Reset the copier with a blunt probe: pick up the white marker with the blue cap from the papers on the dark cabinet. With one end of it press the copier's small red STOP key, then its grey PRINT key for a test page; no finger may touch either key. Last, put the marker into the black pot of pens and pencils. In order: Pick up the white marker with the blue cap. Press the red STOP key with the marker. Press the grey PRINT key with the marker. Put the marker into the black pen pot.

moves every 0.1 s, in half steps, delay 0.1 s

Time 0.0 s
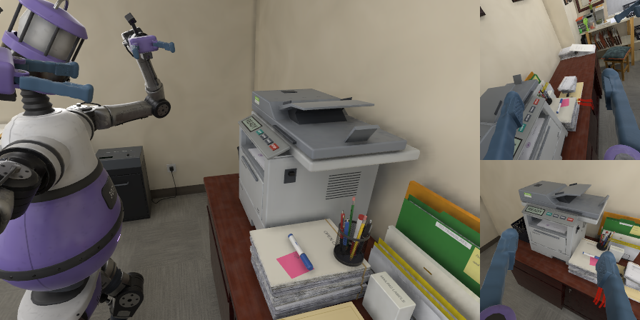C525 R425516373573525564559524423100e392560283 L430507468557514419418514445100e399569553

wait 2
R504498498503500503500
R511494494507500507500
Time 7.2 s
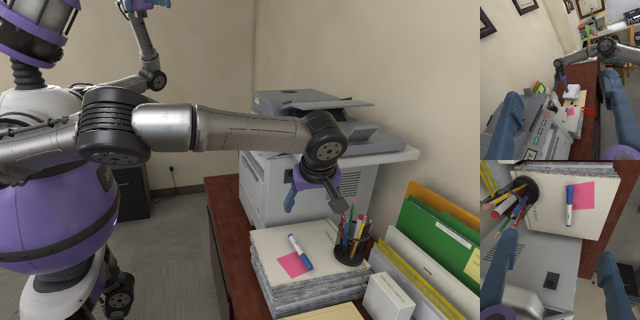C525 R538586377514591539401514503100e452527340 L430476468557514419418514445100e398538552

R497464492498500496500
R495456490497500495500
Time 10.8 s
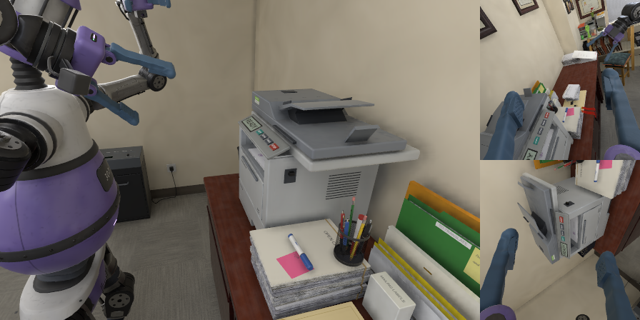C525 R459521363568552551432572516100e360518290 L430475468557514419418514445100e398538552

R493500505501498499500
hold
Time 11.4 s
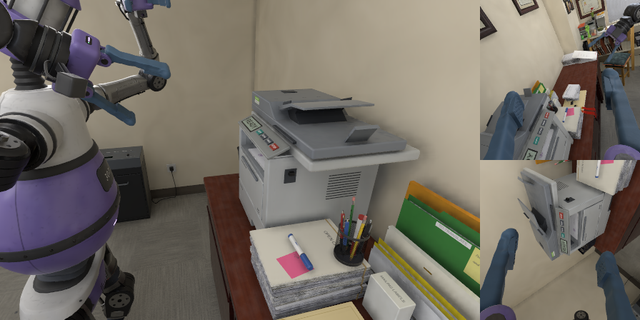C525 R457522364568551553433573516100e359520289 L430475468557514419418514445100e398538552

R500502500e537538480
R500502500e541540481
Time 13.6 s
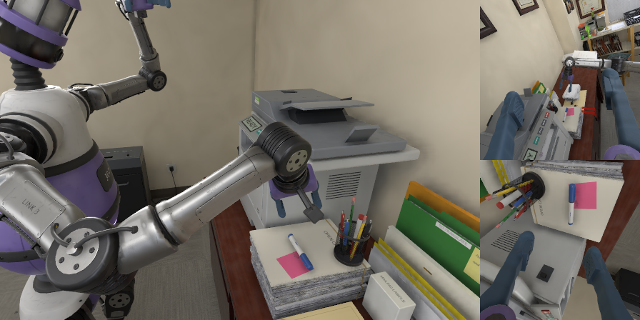C525 R532587375527586544404528504065e447569324 L430476468557514419418514445100e398538552

R535538512491500522500
R519526509495502514500
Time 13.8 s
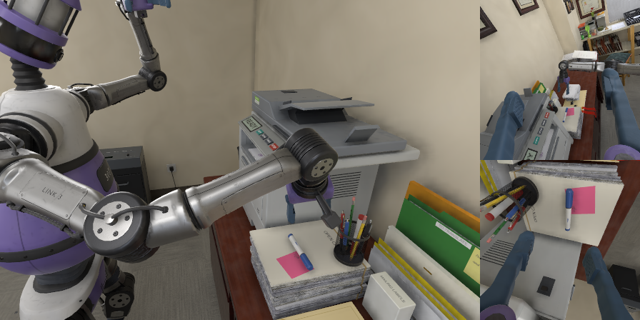C525 R537593376516590541402517501065e453565335 L430475468557514419418514445100e398538552

R507512504
R501502499499500501500
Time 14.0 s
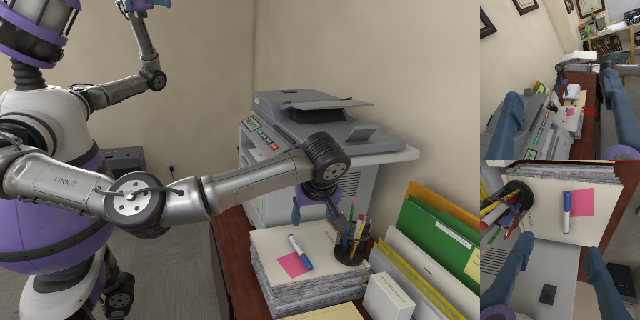C525 R539596377512591540401512501065e456562343 L430475468557514419418514445100e398538552

hold
hold
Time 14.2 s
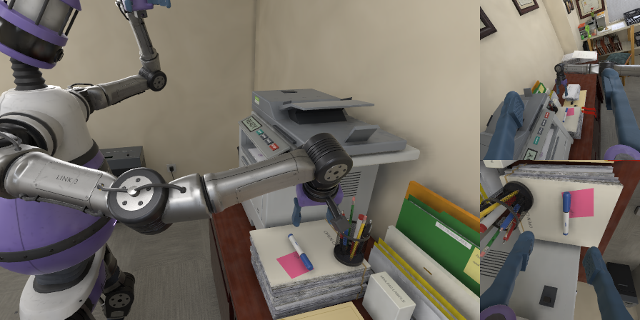C525 R540597377510591539401511501065e456561344 L430475468557514419418514445100e398538552

R501502501 L500502500
R500512500e501512501 L500512500e500512500
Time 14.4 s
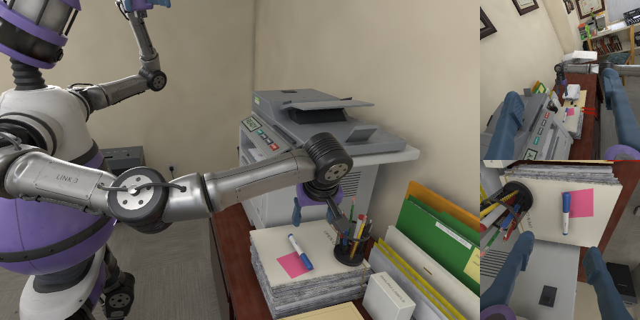C525 R540596377510592539401511501065e456561344 L430475468557514419418514445100e398538552

R500528500e500528500 L500528500e500528500
R500544500e500542500 L501542501e499542501
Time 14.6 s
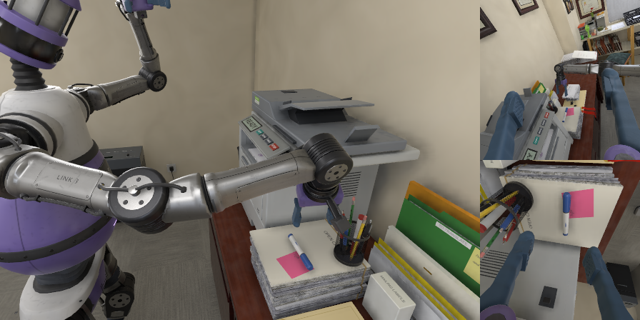C525 R540597377510592539401511501065e456562344 L430477468557514419418514445100e398539552

R500552500e500546500 L501552501e497550503
R500546500e500542500 L500548500e499546501
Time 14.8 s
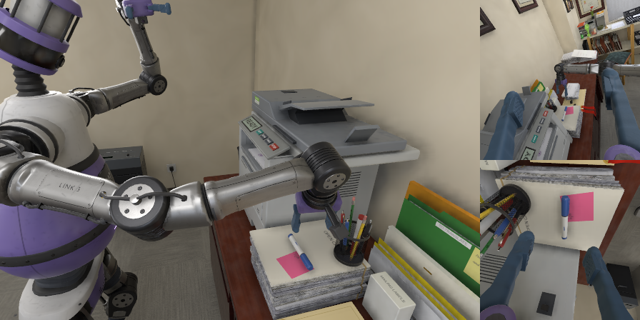C525 R540602377510592539401511501065e456567344 L430481468557514419418514445100e398544552

R500540500e500540500 L500540500e500540500
R500536500e500538500 L500536500e500536500
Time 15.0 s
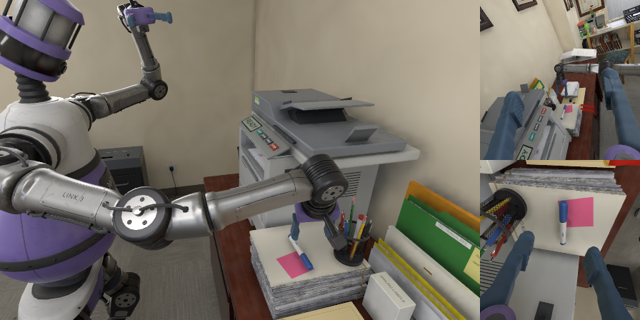C525 R540608377510592539401510501065e456571344 L430487468557514419418514445100e398549553

R500536500e500536500 L500536500e500534500
R500532500e500532500 L500534500e500532500
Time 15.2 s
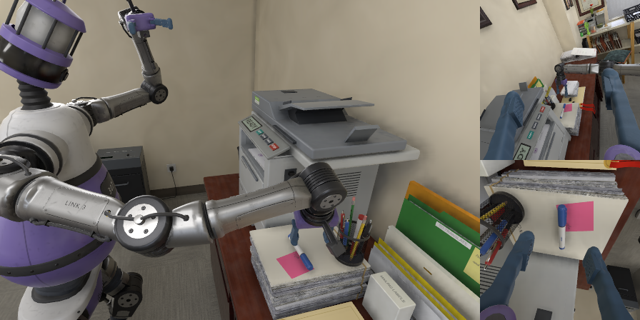C525 R540612377510592539401511501065e456576344 L430491468557514419418514445100e398553553

R500530500e500530500 L500530500e501530499
R500524500e501528501 L500524500e501524496
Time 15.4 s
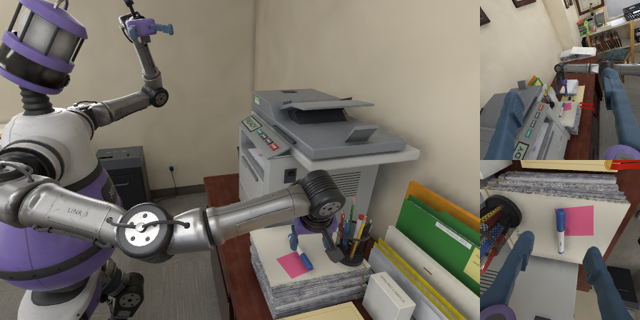C525 R540616377510592539401511501065e456579344 L430495468557514419418514445100e398557553

R500512500e501518501 L500512500e501514496
hold
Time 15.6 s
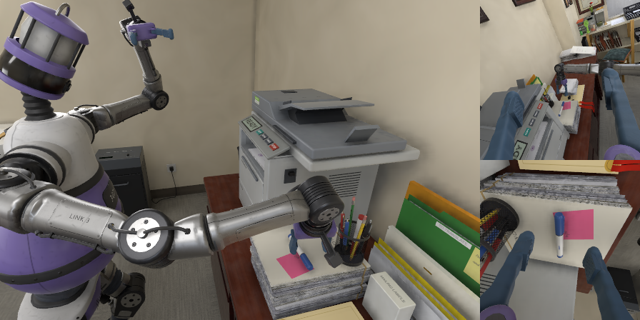C525 R540619377510592539401511501065e456583344 L430498468557514419418514445100e398560552

hold
hold
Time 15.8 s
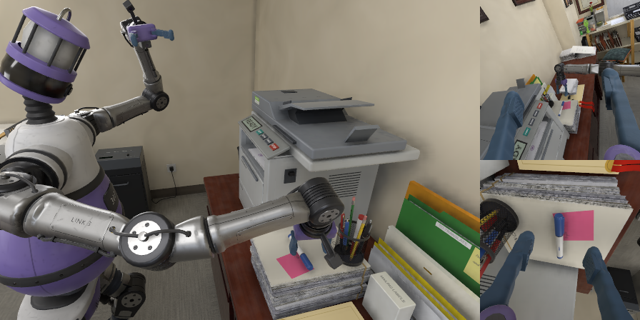C525 R540619377510592539401510501065e456583344 L430498468557514419418514445100e398560552

hold
R506520508500500500468
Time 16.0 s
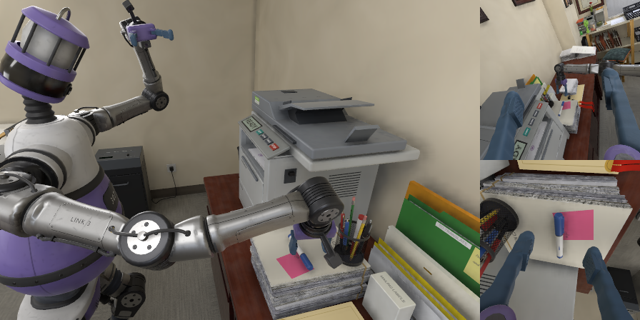C525 R540619377510592539401511501065e456583344 L430498468557514419418514445100e398560552

R509538516
R511552523
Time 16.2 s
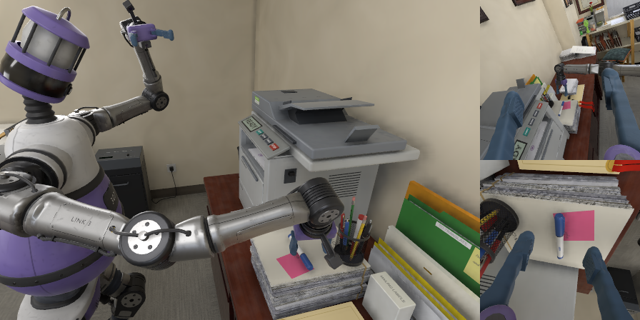C525 R540620378510591539401511501065e456583345 L430498468557514419418514445100e398560552

R513560525
R511558521
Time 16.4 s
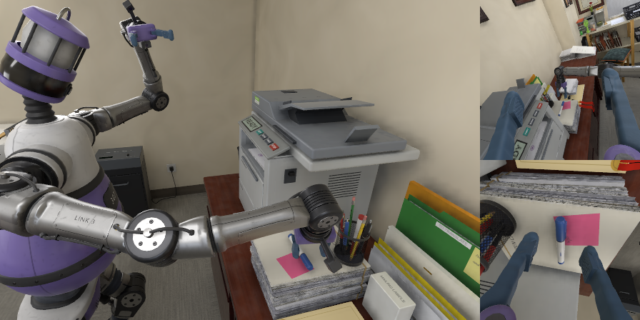C525 R541626381510591539401510501044e457585348 L430498468557514419418514445100e398560552

R509548514
R506538508
